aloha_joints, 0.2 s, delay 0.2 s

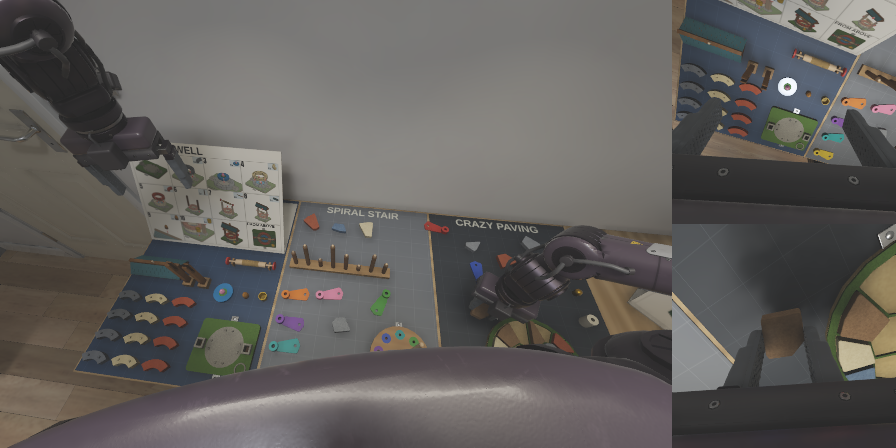R joints 42 97 -83 124 -52 -17 -26, 253 -389 62, 0 0 -100, -67 -74 0, 36. L joints 136 43 -133 98 -78 30 136, 497 278 346, 0 0 -100, 0 -100 0, 110. Torso joints 806. Base. Head -8 56. Camera 125 -11 703, 55 -8 -83, -14 -99 0
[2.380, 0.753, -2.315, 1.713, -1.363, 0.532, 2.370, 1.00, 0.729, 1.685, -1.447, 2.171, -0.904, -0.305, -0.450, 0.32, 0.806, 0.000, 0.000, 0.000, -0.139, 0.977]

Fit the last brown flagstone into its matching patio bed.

[2.377, 0.752, -2.316, 1.712, -1.361, 0.531, 2.370, 1.00, 0.719, 1.953, -1.701, 2.226, -0.617, -0.256, -0.006, 0.25, 0.807, 0.000, 0.000, 0.000, -0.140, 0.977]
